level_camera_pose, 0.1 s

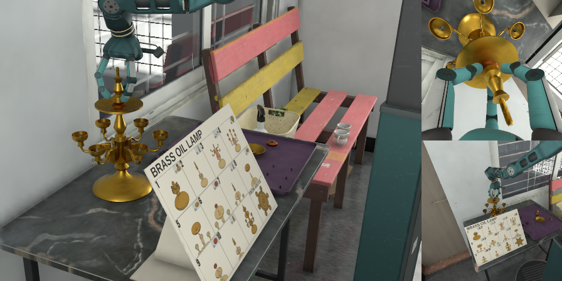R -224 447 1314, -10 96 -26, -35 -28 -90, 38, tips 0 -27 153, 23 13 153, -23 14 152. Base. Camera 718, 1 40 92, 100 -3 0
R444612579490596474465472410038t500500500i500500500m500500500 B500500500

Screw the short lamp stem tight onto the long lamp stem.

R444612578504596473515473405037t500501499m501500500
